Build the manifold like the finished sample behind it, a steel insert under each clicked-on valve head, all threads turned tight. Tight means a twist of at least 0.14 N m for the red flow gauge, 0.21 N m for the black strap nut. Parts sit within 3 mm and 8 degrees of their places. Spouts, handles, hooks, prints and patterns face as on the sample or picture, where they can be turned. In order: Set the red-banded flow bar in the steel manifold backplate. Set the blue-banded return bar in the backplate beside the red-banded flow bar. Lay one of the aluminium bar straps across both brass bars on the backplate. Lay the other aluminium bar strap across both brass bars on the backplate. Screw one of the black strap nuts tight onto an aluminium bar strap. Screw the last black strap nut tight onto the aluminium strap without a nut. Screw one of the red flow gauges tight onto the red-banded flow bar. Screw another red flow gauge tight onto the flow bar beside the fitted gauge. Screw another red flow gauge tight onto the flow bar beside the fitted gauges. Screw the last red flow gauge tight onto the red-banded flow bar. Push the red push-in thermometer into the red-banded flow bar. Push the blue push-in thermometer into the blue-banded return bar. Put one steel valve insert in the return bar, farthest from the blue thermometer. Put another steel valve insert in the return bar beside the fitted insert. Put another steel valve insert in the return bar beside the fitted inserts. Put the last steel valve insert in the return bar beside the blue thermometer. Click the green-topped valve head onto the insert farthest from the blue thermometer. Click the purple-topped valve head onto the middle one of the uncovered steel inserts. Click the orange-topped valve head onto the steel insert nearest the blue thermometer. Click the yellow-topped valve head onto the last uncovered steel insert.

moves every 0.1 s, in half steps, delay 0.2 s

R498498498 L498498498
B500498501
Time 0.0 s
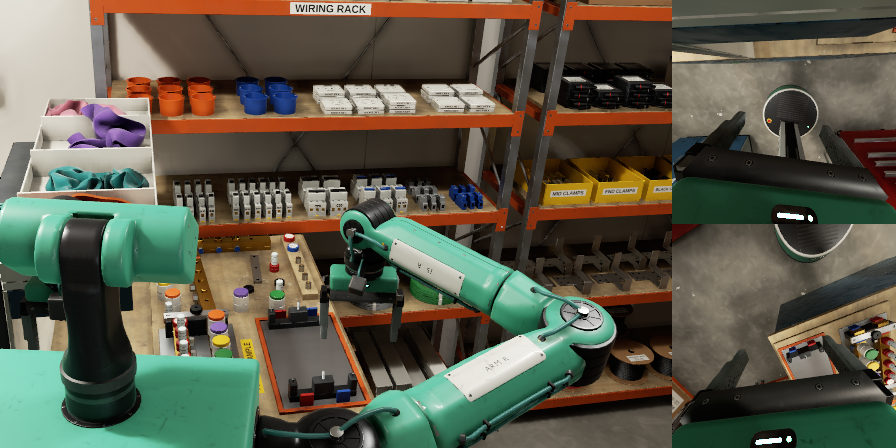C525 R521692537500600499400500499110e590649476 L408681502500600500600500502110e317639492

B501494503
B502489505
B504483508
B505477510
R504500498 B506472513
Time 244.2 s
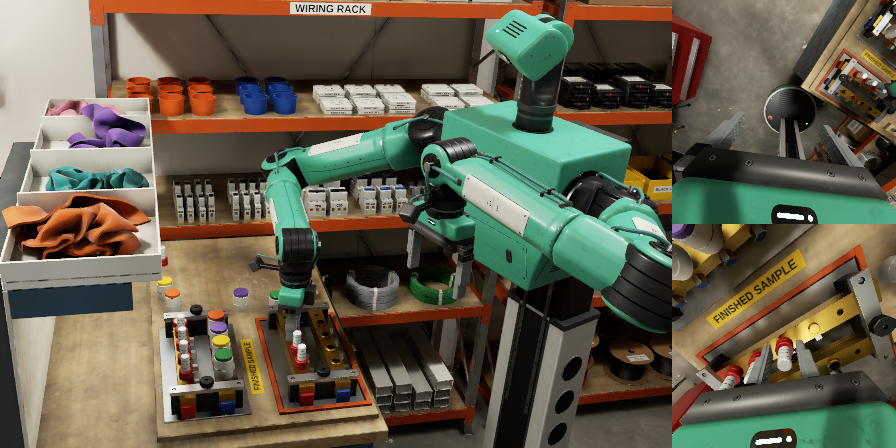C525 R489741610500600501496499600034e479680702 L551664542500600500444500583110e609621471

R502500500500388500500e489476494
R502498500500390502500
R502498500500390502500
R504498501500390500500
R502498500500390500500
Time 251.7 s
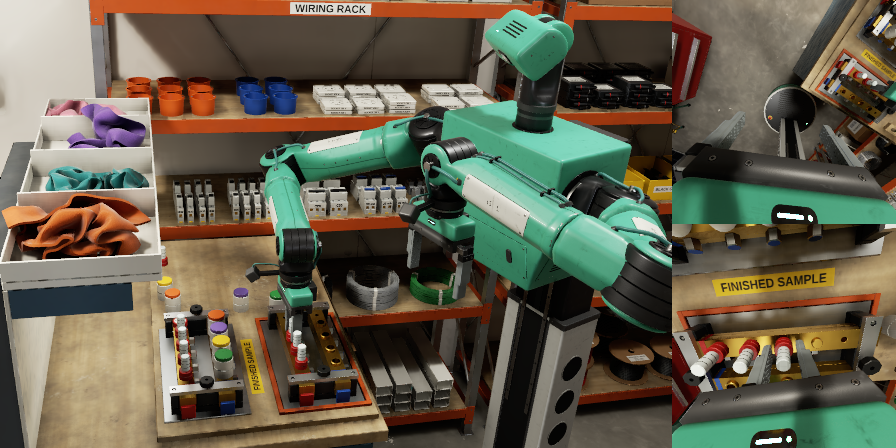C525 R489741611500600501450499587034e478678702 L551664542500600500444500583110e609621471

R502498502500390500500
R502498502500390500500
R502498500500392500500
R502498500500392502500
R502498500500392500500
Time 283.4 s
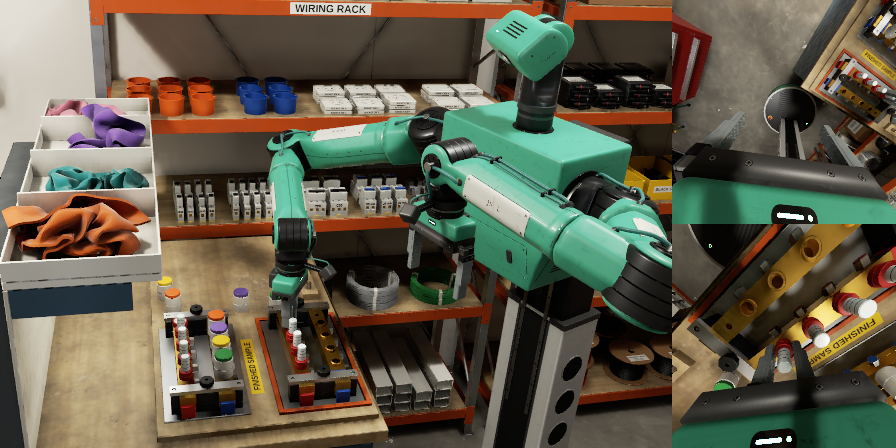C525 R487741622500600500453500412025e482675715 L551664542500600501444500583110e609622471

R501498504500612498500
R501498504500612498500
R501498504500612498500
R503498505502612498500
R503498505500612498500e506512501
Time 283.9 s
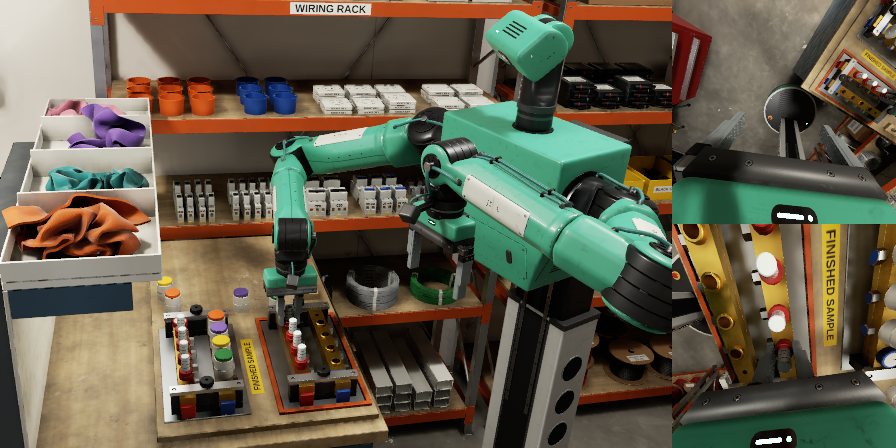C525 R487741622500600499400500494025e485680715 L551664542500600501444500583110e609621471

R503498505501610496500
R505498505501612496500
R505498505501610496500
R505498505501610496500
R506498503498612498500
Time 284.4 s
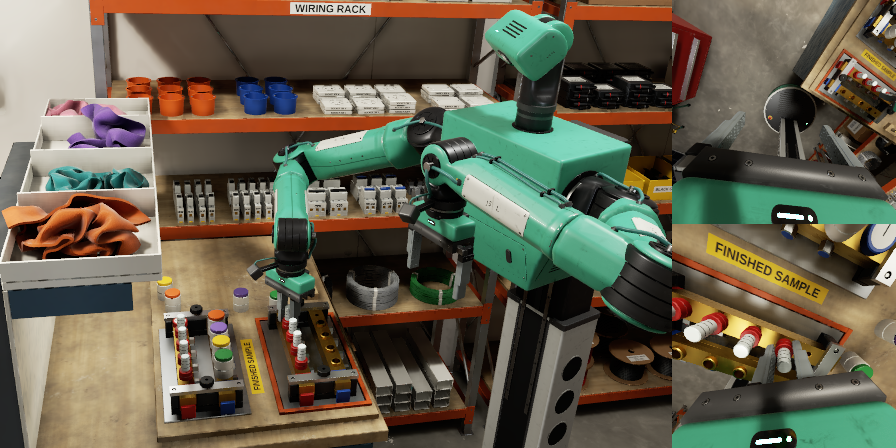C525 R486741622500600500444500583025e487684715 L551664542500600500444500583110e609621471

R506498503498612498500
R506498503498612498500e510518500
R506498503498610498500
R506498501498610498500
R506498501498610498500
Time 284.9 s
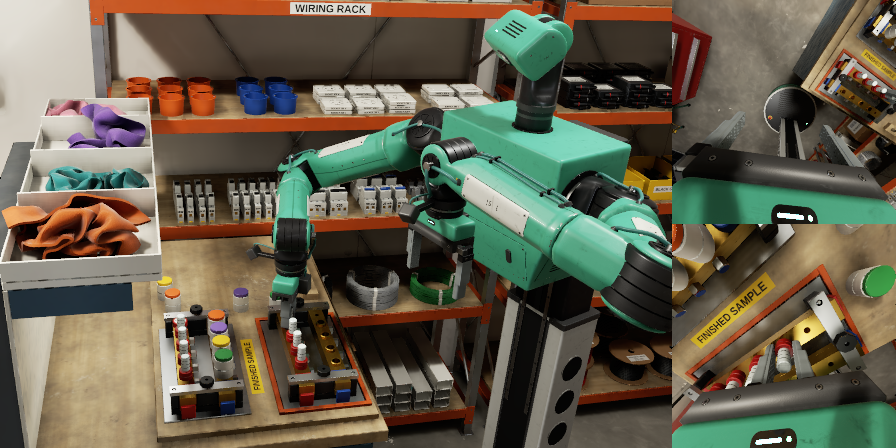C525 R486741623500600501542500591025e490689715 L551664542500600500444500583110e609621471

R504498501498602498500
R504498501498566498500
hold
hold
R504498501500500500500
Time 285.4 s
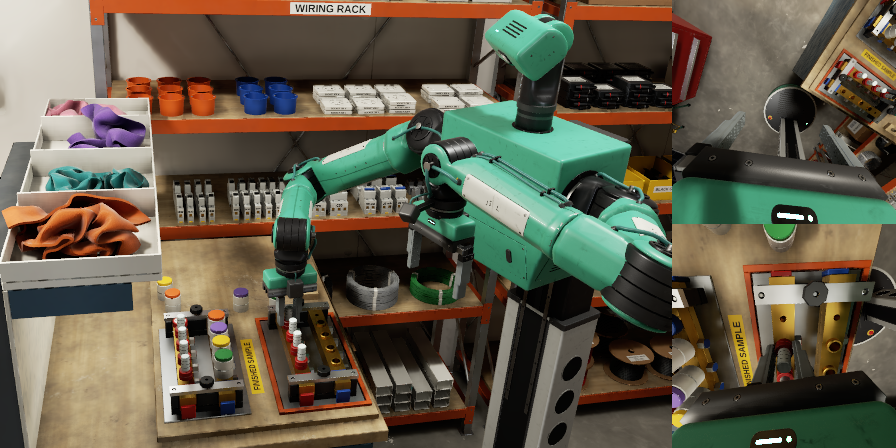C525 R487741623500600500595500533025e493694715 L551664542500600500444500583110e609621471

hold
hold
R504498501500500500510
R504498501500500500509
hold
hold
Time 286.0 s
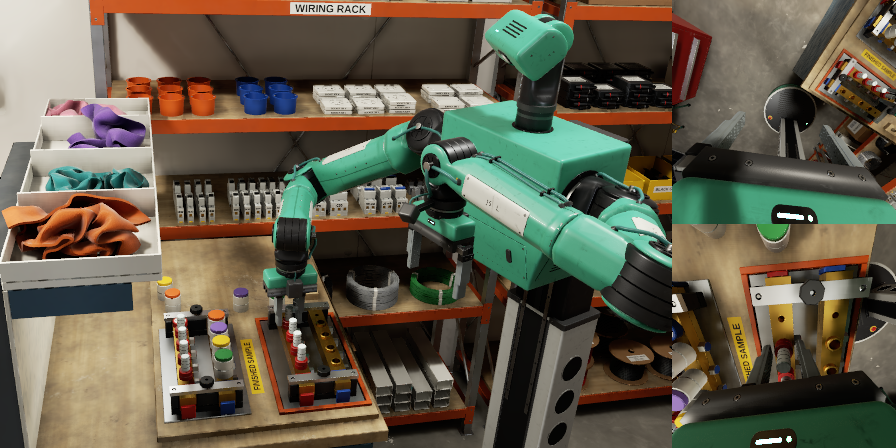C525 R487741623500600500595500532035e493694715 L551664542500600500444500583110e609621471

R500498500500492500500
R502498500500454500500
R502498500500416500500
R502498500500396502500
R502498500500392502500
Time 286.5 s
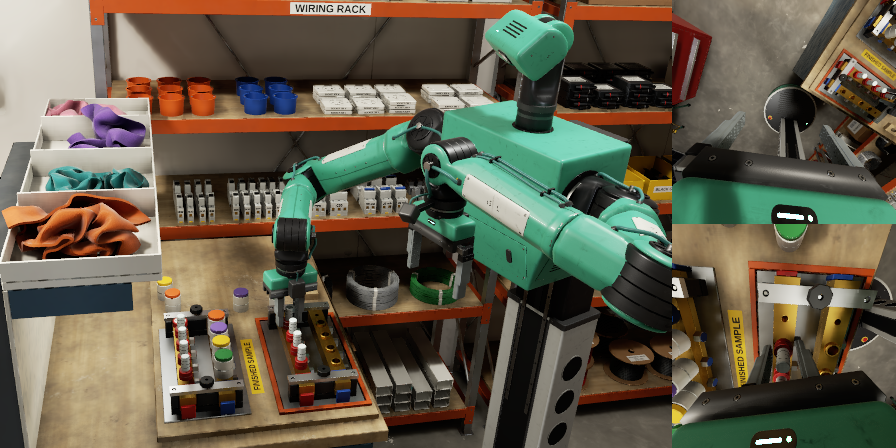C525 R487741623501600500580499561034e492692715 L551664542500600500444500583110e609621471

R502498502500390500500
R502498500500392500500e482472497
R502498500500392502500
R502496500500392502500
R504498503500392500500
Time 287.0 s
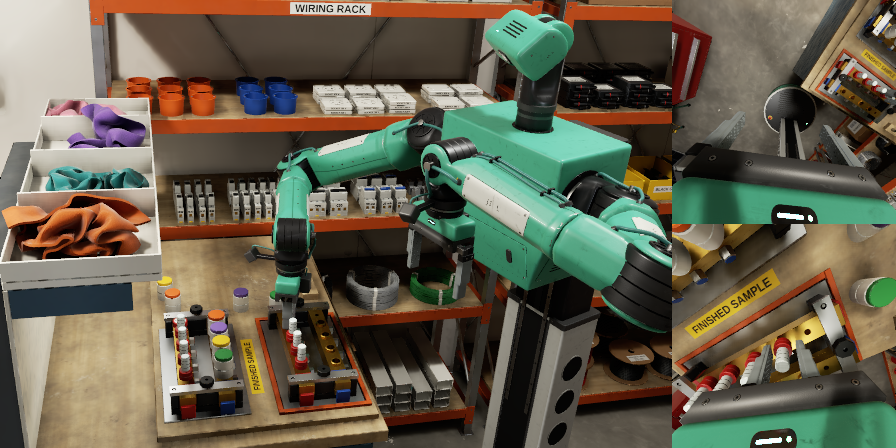C525 R487741623500600500491500600034e488685716 L551664542500600500444500583110e609621471

R502498500500390500500
R502498500498392502500
R502498500498392502500
R502498502500392500500
R500498500500392500500
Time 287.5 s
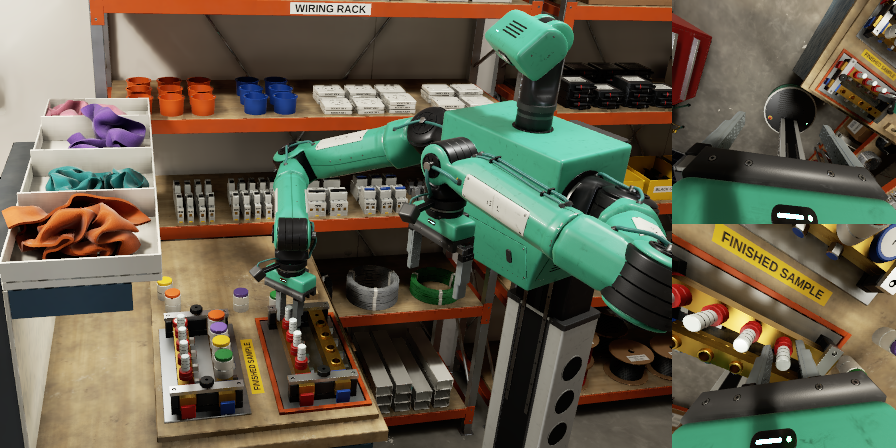C525 R487741623500600500411501546034e486681716 L551664542500600500444500583110e609621471

R502498500500392502500
R502498500500392502500
R502498500500392502500
R502498500500390500500
R502496500500392500500e489480494
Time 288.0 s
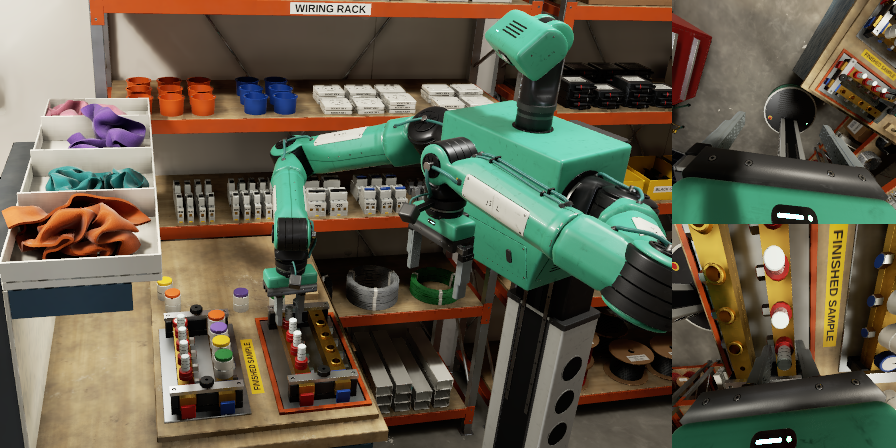C525 R487741623500600500409500459034e484678716 L551664542500600500444500583110e609621471

R502498500500392502500
R502498500500392502500
R502498500500392500500
R502498500500392500500
R502498500500392502500
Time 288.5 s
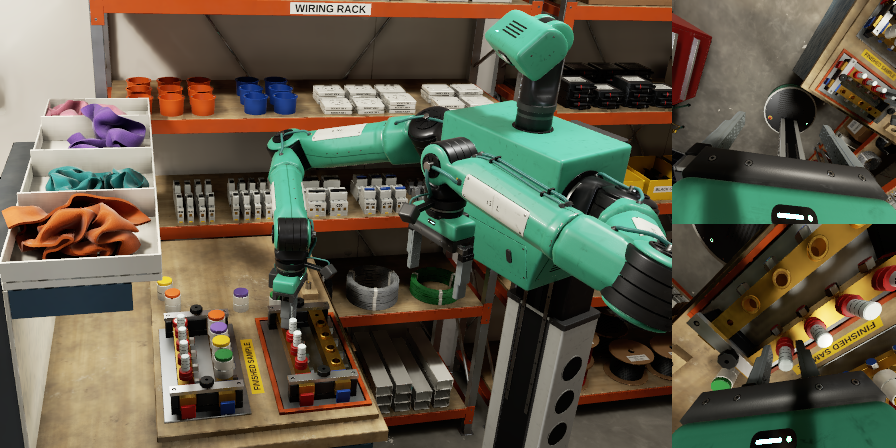C525 R487741623501600500497500400034e482673715 L551664542500600500444500583110e609621471

R504498501500392502500
R502498500500398502500
R502498500500436500500
R502498500500478500500
hold
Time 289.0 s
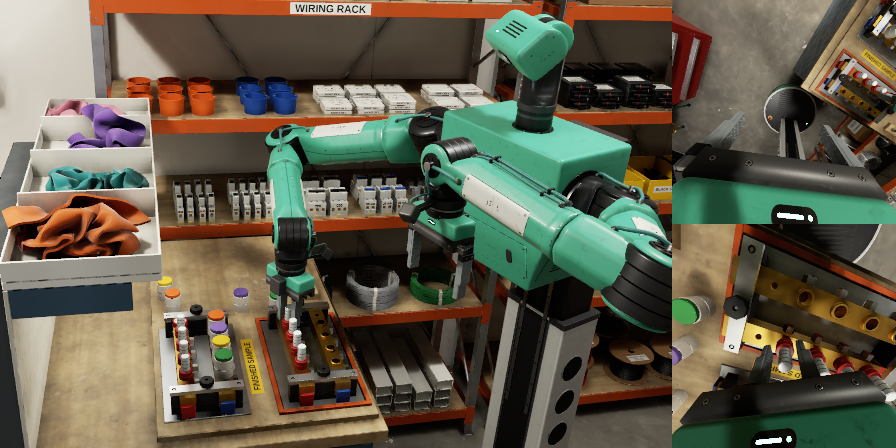C525 R487741623500600500573500431034e481670714 L551664542500600500444500583110e609621471

R502498500500500500466
hold
hold
hold
R502498502500508500500
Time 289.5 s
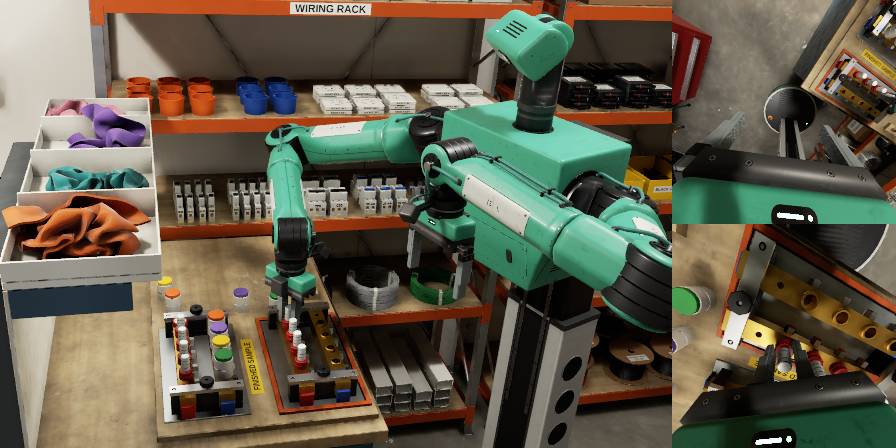C525 R487741623501600500576499435025e481670714 L551664542500600500444500583110e609621471

R502498502500544500500
R502498502502582500500
R500498502502602500500e501508496
R500498502500606498500
R500498502500606498500
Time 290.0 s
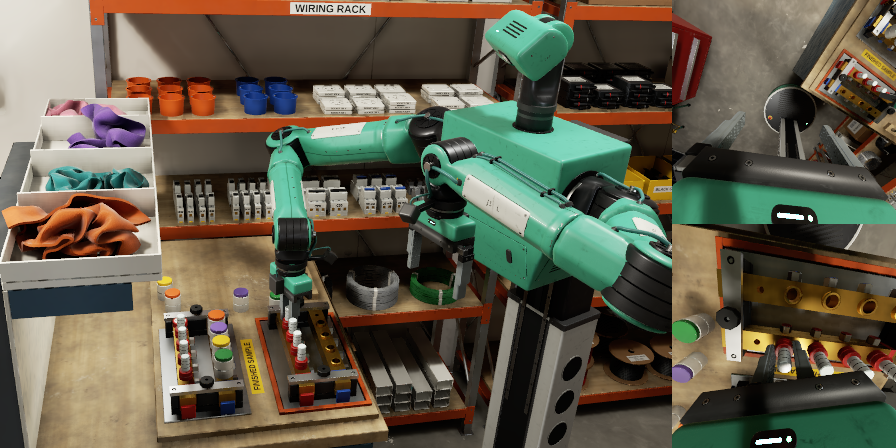C525 R487741623500600500535500406025e481671714 L551664542500600500444500583110e609621471

R500498502500606500500
R499498504500606500500
R499498504500606498500
R499498504500606498500
R501498504502606498500
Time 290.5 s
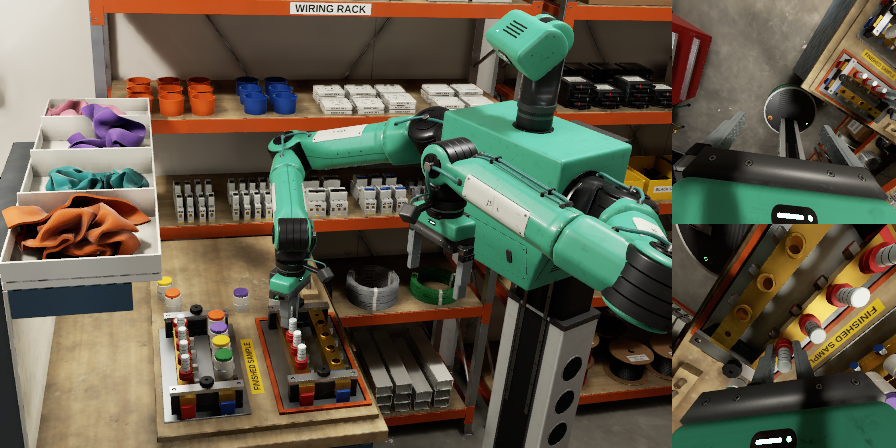C525 R487741622501600499442500419025e483675715 L551664542500600501444500583110e609621471

R501498506502606498500e502510498
R501498506502606498500
R501498506502606498500
R503498507502606498500
R503498507501606496500
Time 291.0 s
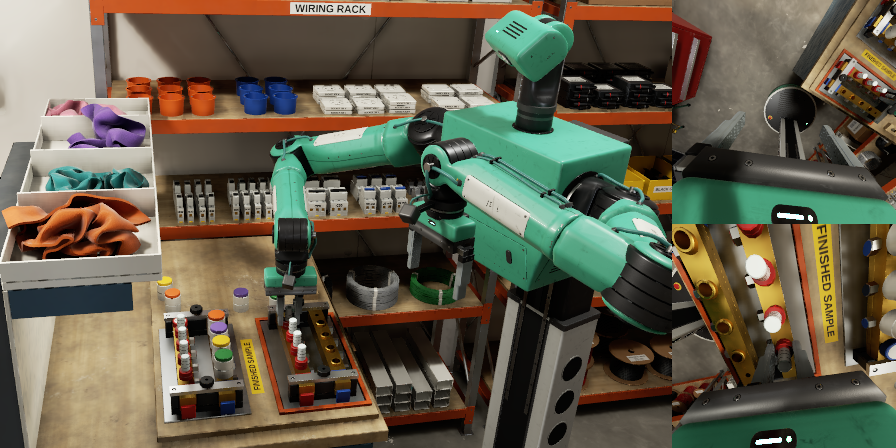C525 R487741622500600499400500502025e484679715 L551664542500600501444500583110e609622471

R503498507501606496500
R503498507501606496500
R503498505501604496500
R505498505501606496500
R505498505500606498500e507514497
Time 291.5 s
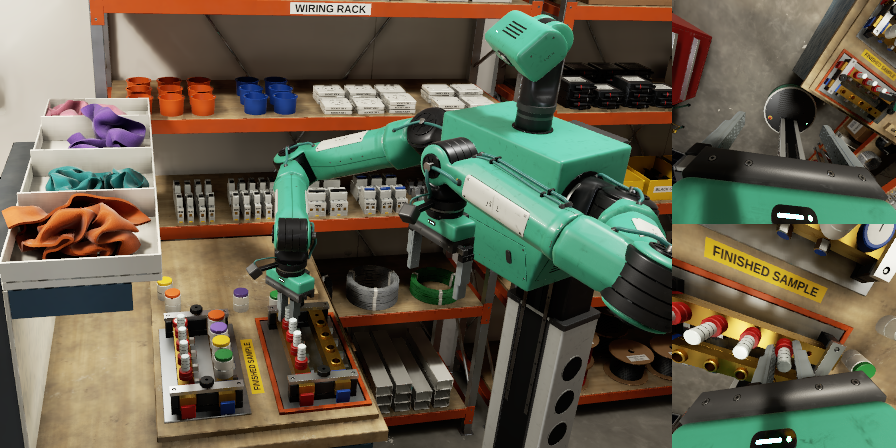C525 R486741623500600500446500584025e487684716 L551664542500600501444500583110e609621471

R505498505500606498500
R506498503501606496500
R506498503498606498500
R506498503498608498500
R504498503500608498500
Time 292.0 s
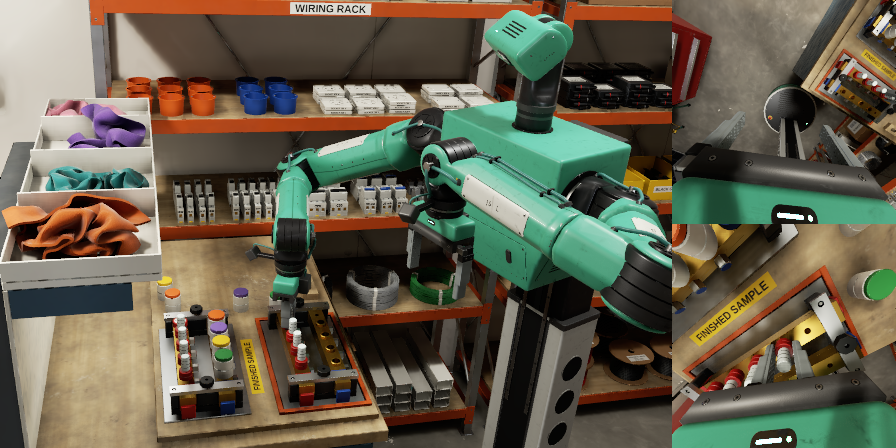C525 R486741623500600500530500595025e489687715 L551664542500600500444500583110e609621471

R502498502502600498500
R502498502500566498500
R502500502500526500500
hold
hold
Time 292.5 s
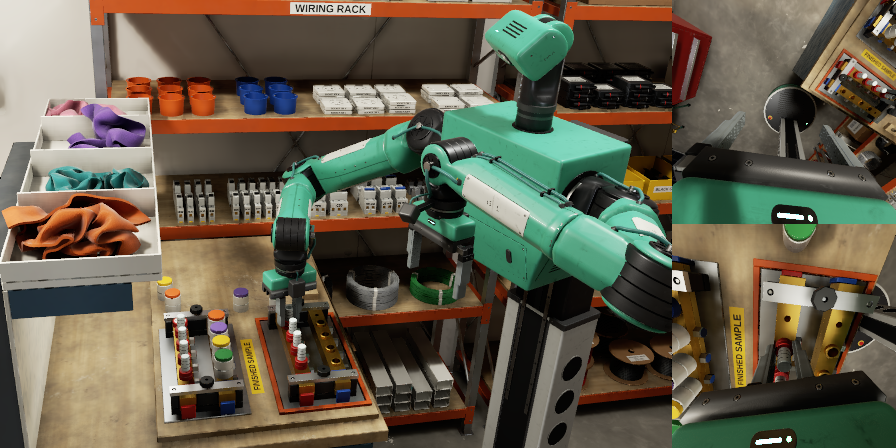C525 R486741623501600500587499549025e492693715 L551664542500600500444500583110e609621471

R504500501500502500510
R504500501500502500509
hold
hold
hold
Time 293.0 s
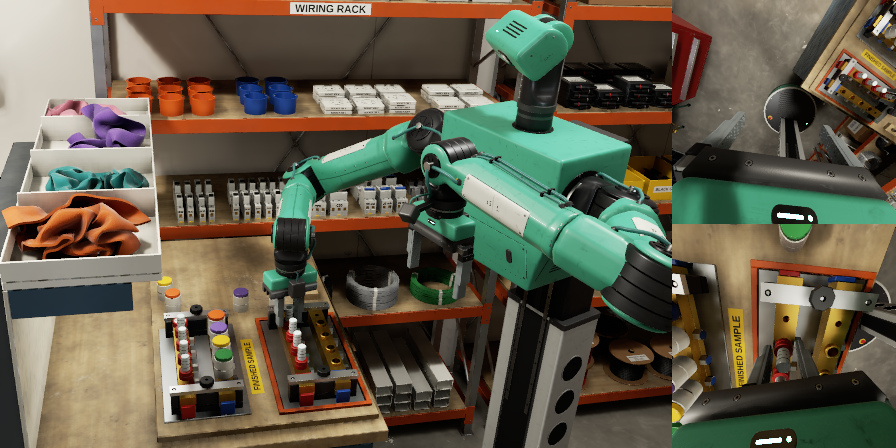C525 R487741623501600500588499547034e492693715 L551664542500600500444500583110e609622471

hold
R502498500500460502500
R502498500500420502500
R502498502500406500500
R502496502500404500500
R502498500500404502500e484474500
R502494500500410502500
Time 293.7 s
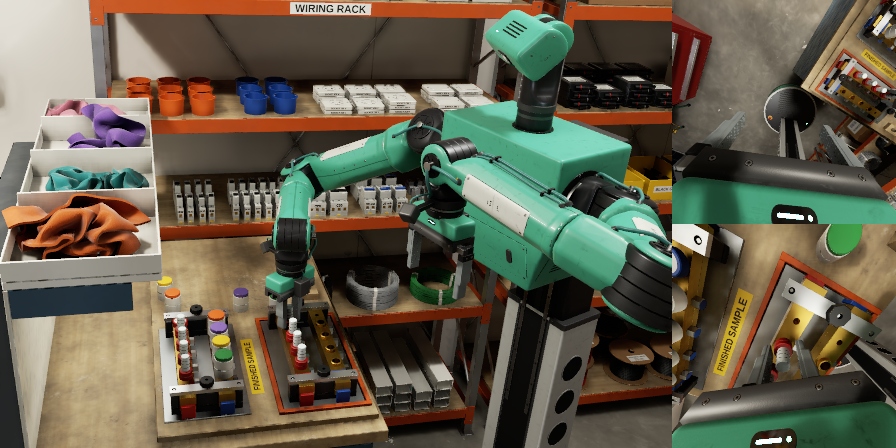C525 R487741623501600500550499586034e490689716 L551664542500600500444500583110e609621471

R502478500500444502500
R502458502500478500500
R501434506500494500500
R502420512500496502512
R501436533500488502500
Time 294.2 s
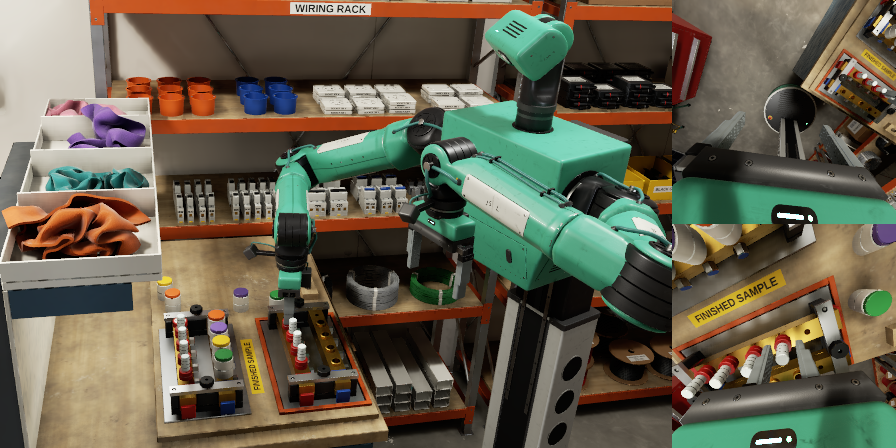C525 R487735623501600500500500600034e487683716 L551664542500600500444500583110e609621471

R500466557500478500500
R499490575500470500500
R499500585502466500500
R499506589502464500500
R499508589500462500500
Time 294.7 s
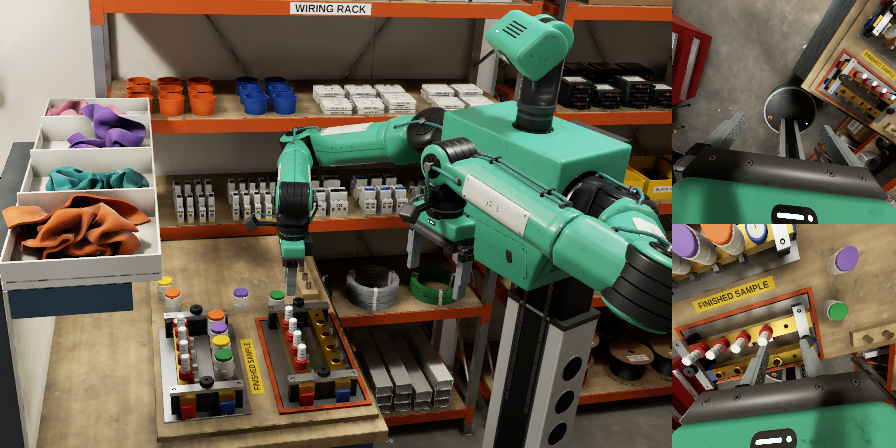C525 R486724636499600500481500598046e492669731 L551664542500600500444500583110e609621471

R497508587500462500500
R497508587500464500500
R499508587500464500500
R499508587502462500500
R499508587502462500500
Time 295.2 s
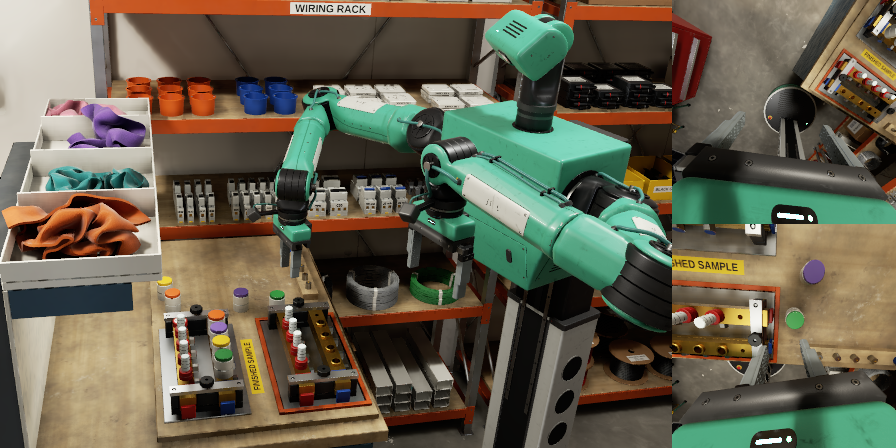C525 R485726658500600500452500588046e503651747 L551664542500600500444500583110e609622471

R497508589500464500500
R497506587500464502500
R499508589500462502500e547432513
R499508589500462500500e541440508
R497506587500464500500
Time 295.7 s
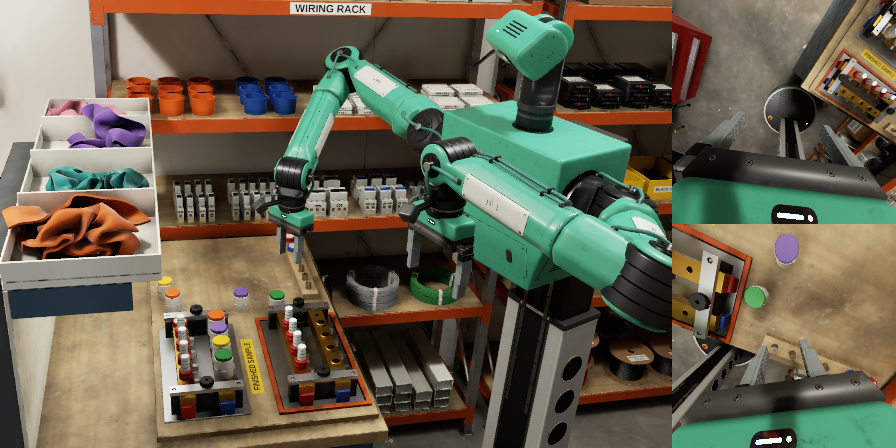C525 R484729684499600500423500564046e519623756 L551664542500600500444500583110e609622471

R497508589502464500500
R499508587502462500500
R499508587502462500500
R499508587500462502500
R499508587500462500500
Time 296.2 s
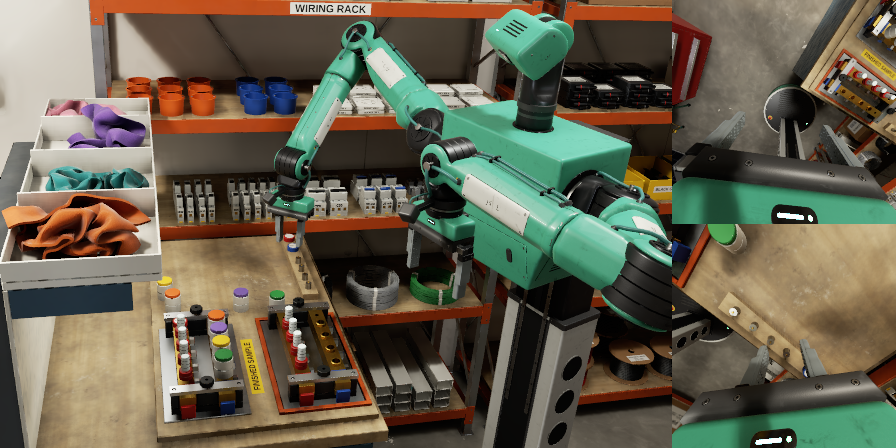C525 R483732705500600500407500537046e526612756 L551664542500600500444500583110e609621471

R499508589502462500500
R497508587502464500500e519494505
R499508587500464500500e523500510
R499506585500464500500
R498506579502466502500
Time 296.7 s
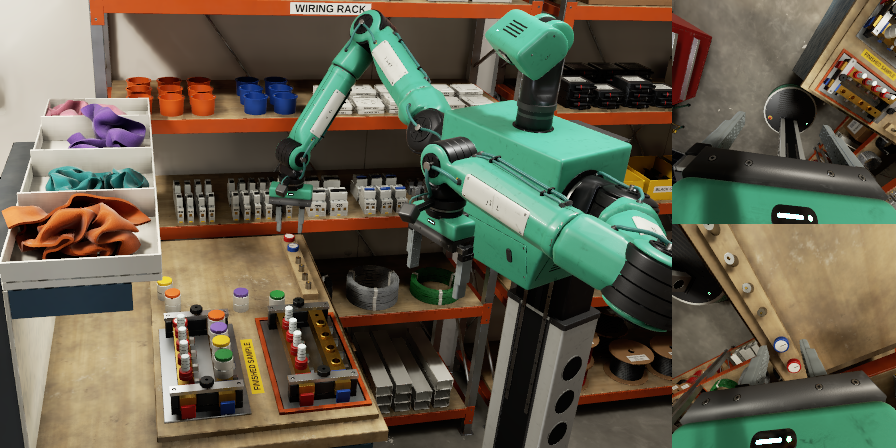C525 R482735731500600500400500500046e533605756 L551664542500600500444500583110e609622471

R500510557502474502500
R501512533502484500500
R502508512
R501500504500498500500
hold
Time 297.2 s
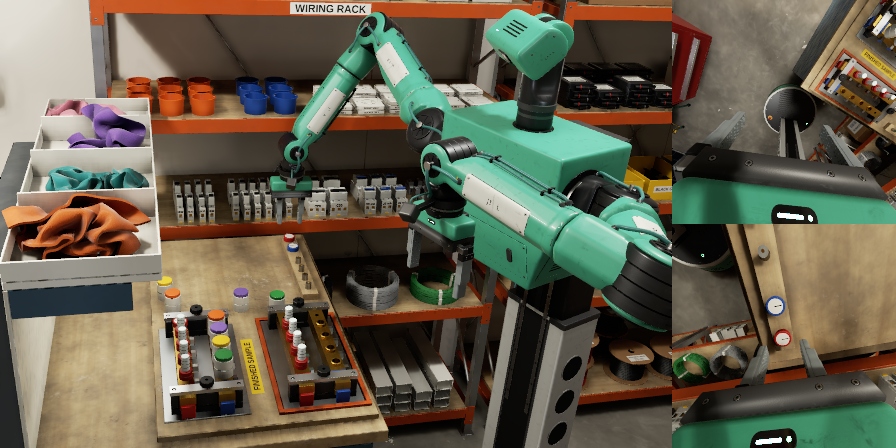C525 R481737746500600500402500478046e535607757 L551664542500600500444500583110e609622471

hold
hold
hold
R502498498
R503498496
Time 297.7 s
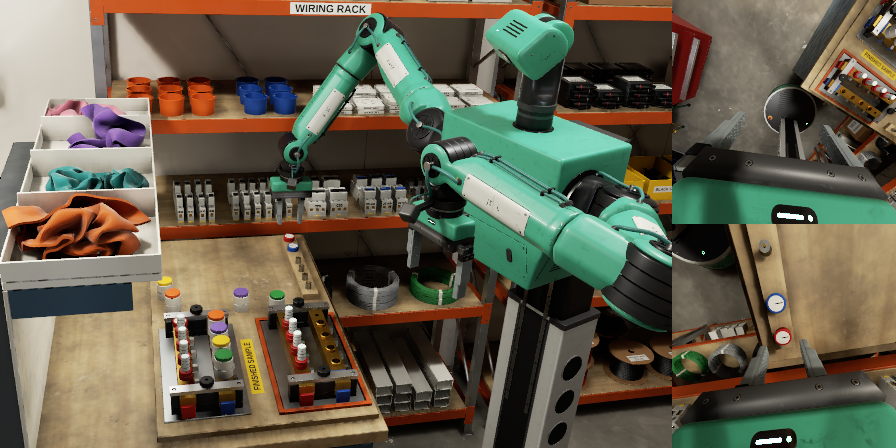C525 R481737747500600500403500477046e535607758 L551664542500600500444500583110e609622471

hold
hold
hold
R504512503
R504528503
R504542503
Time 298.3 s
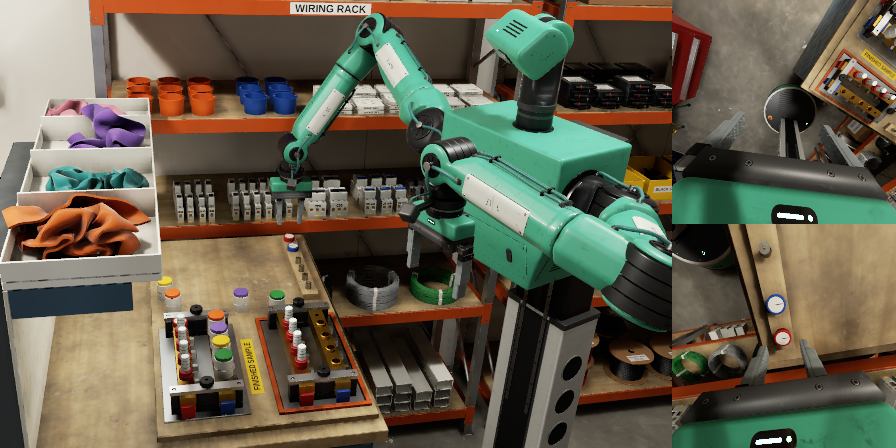C525 R481739747500600500403500477046e534608758 L551664542500600500444500583110e609622471

R504548503
R504540503
R504524501
hold
R502500500
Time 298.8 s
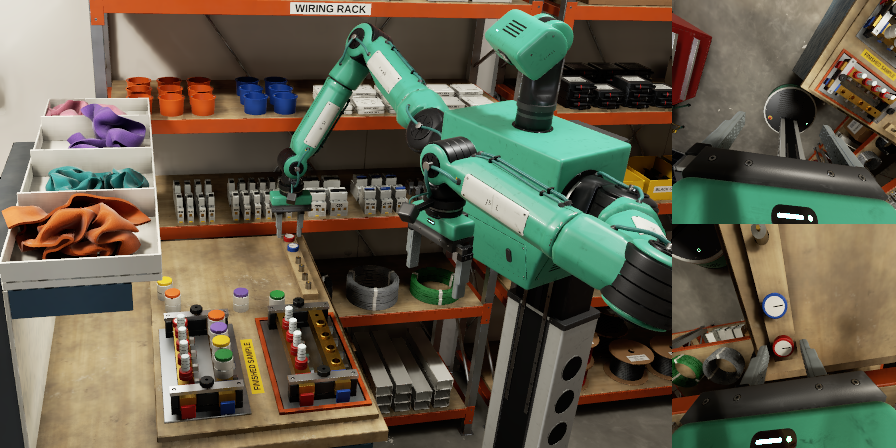C525 R481749747500600500403500477046e529614758 L551664542500600500444500583110e609622471

hold
R502498498500500500460
R502498498500500500460
R502498498500500500465
hold
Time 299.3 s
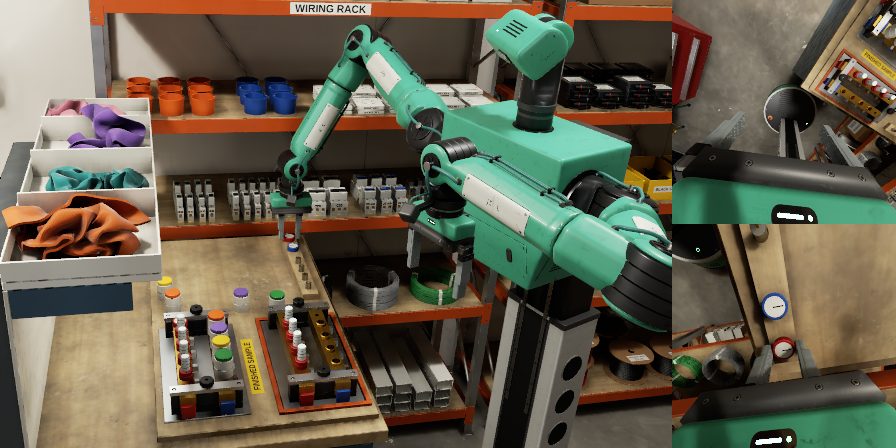C525 R481750747500600500403500477030e528615758 L551664542500600500444500583110e609622471

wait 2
R502480500
R502462500
R502436498
R503422490e544458501
R505424466
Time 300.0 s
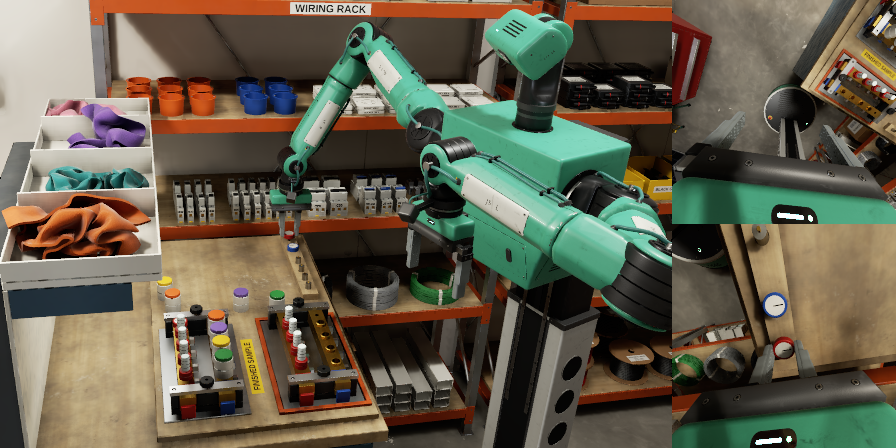C525 R481745747500600500403500477029e532610757 L551664542500600500444500583110e609622471

R506440436
R505462412
R505478398
R506488392
R507488390
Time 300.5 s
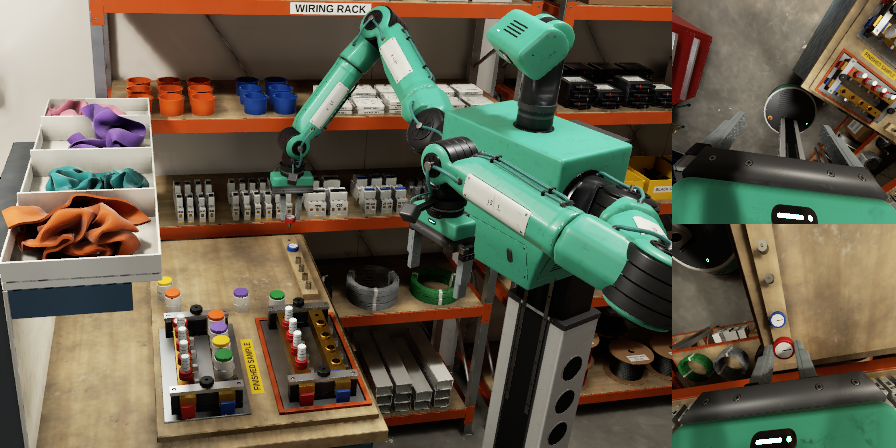C525 R482730735500600500403500477029e536602756 L551664542500600500444500583110e609622471

R508486392e471530502
R506484392e469542505
R506484394
R506486392
R506488392
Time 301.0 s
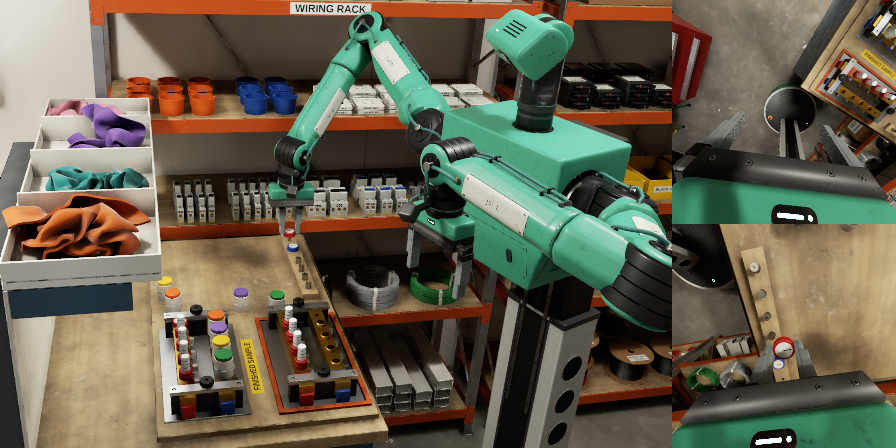C525 R482726704500600501403500477029e527610755 L551664542500600500444500583110e609621471

R504486393
R506486394
R506486394
R506486392
R506486392
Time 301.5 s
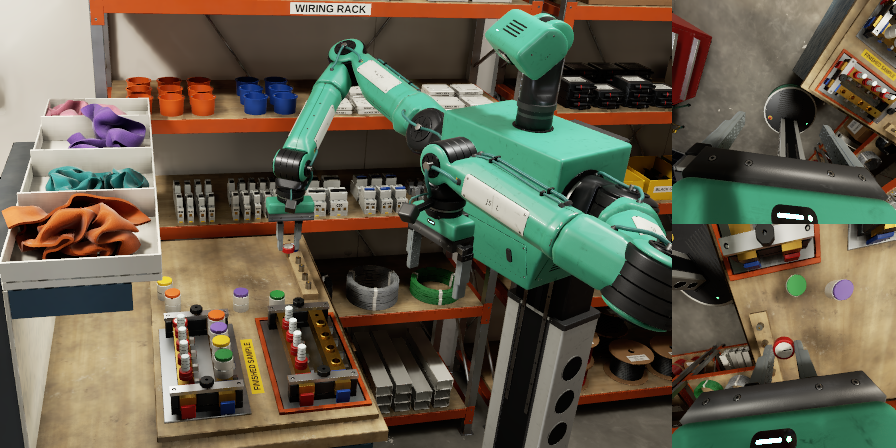C525 R483723678500600501403500477029e515627754 L551664542500600500444500583110e609621471

R506486392
R506486392
R505488398
R505490410
R506498436e463554434
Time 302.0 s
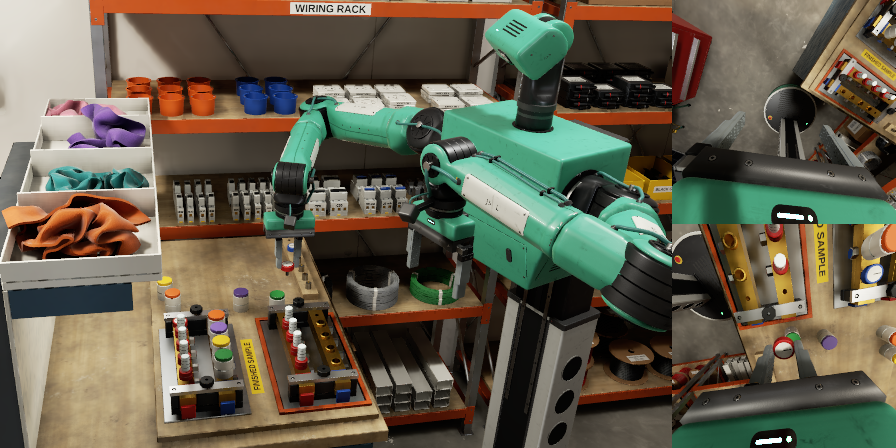C525 R484720649500600500403500477029e498662740 L551664542500600500444500583110e609621471

R506512462
R505536482
R503558494
R502560498
R502546500
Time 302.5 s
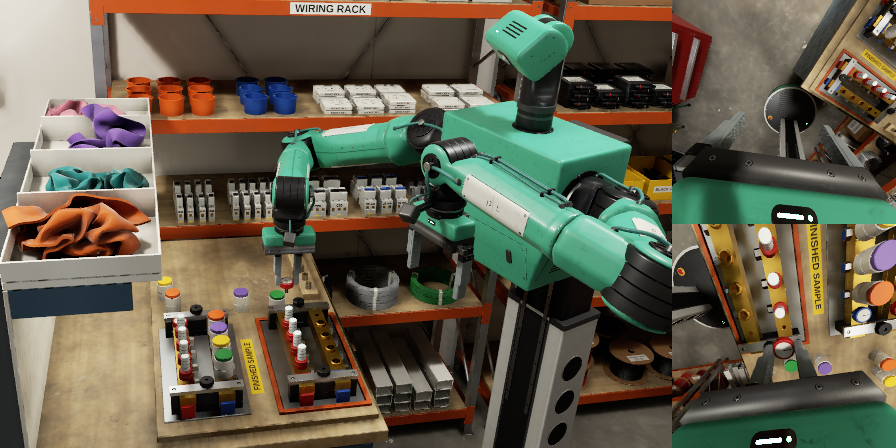C525 R484723633500600501403500477029e490677725 L551664542500600500444500583110e609621471

R502522500
R502506500
hold
hold
hold
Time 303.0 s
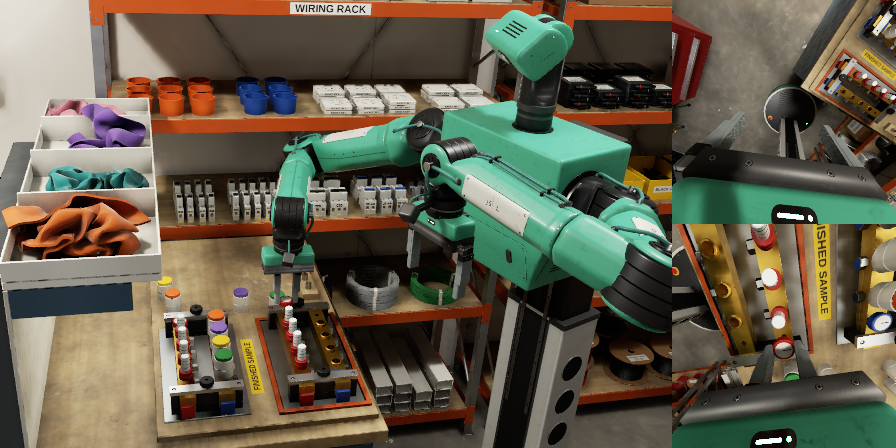C525 R484733633500600500403500477029e491680725 L551664542500600500444500583110e609622471

hold
R502498502
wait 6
R502508500
R502520500
R502522500
R500518500
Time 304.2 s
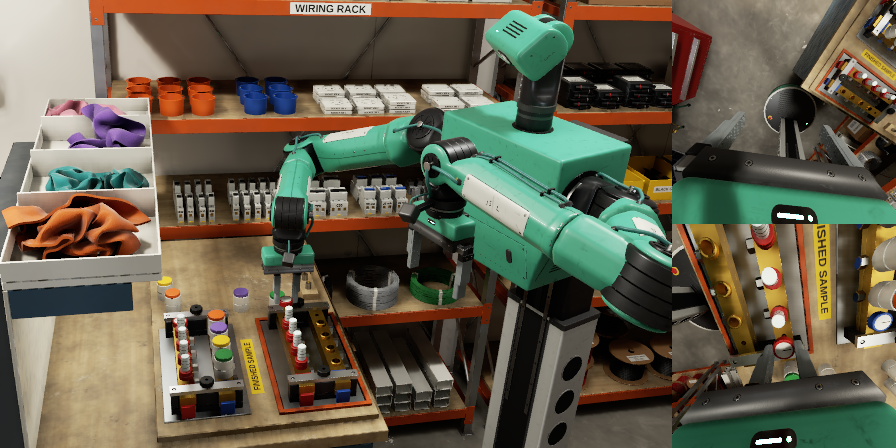C525 R484735633500600500403500477029e492680726 L551664542500600500444500583110e609622471

R502514498
R504510499
R502506500
hold
hold
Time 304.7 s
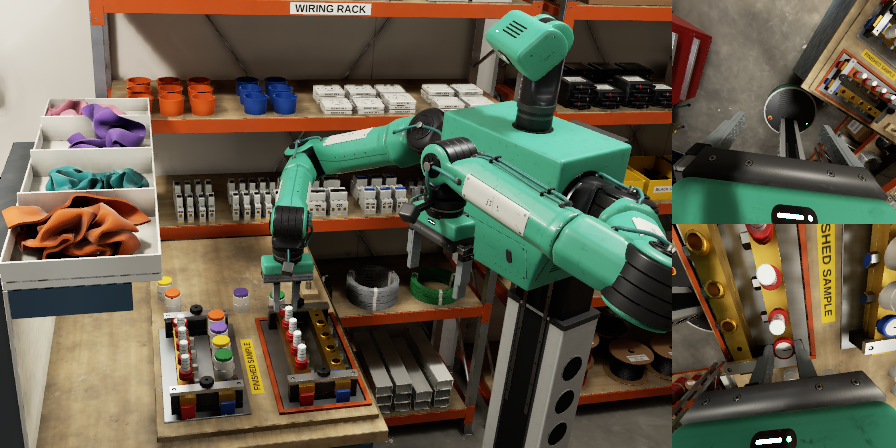C525 R484739633500600500403500477029e492682725 L551664542500600500444500583110e609621471

hold
R502510500
R502518500
R502522500
R502526500
R502526500
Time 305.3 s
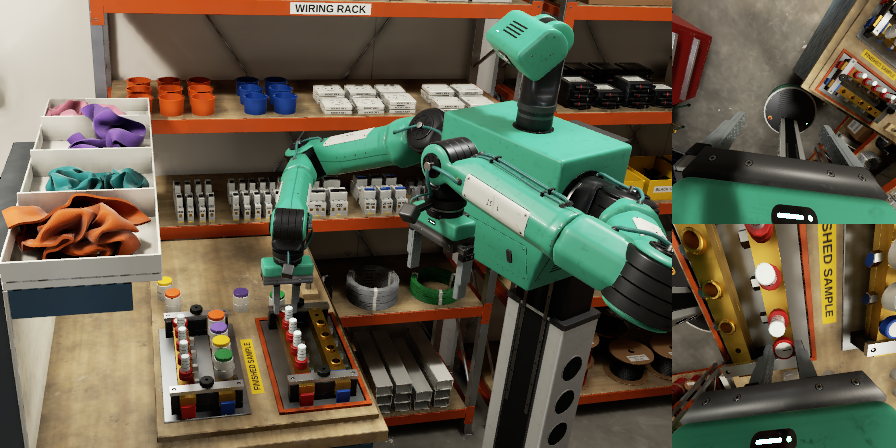C525 R484741633500600500403500477029e493683725 L551664542500600500444500583110e609622471

R502526500
R502528500
hold
hold
hold
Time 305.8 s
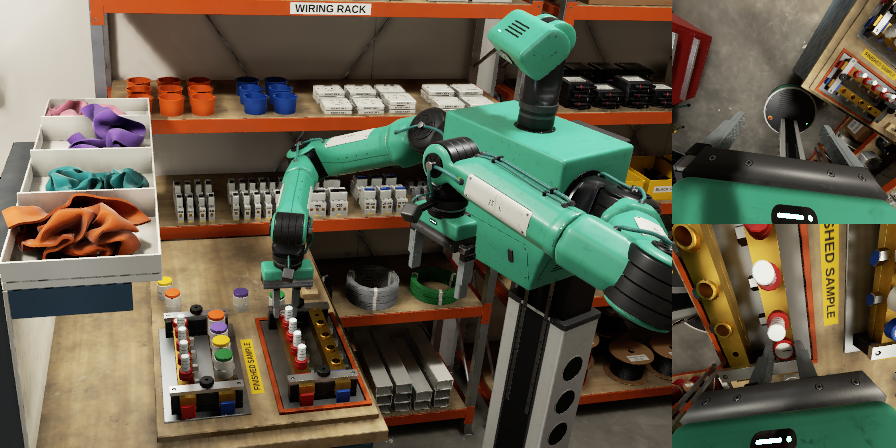C525 R484743633499600500403499477030e493683725 L552664542500600500444499583110e609622471

R502512500
R502502500500500500510
R502500500
R502498500
hold
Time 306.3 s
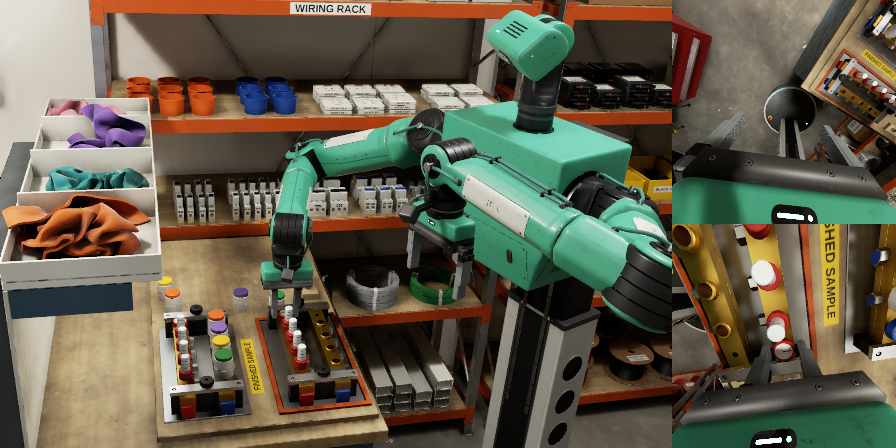C525 R484743633500600500403500477040e493683725 L551664542500600500444500583110e609622471

R504492503
R504480501
R502460500
R502436500
R502420500
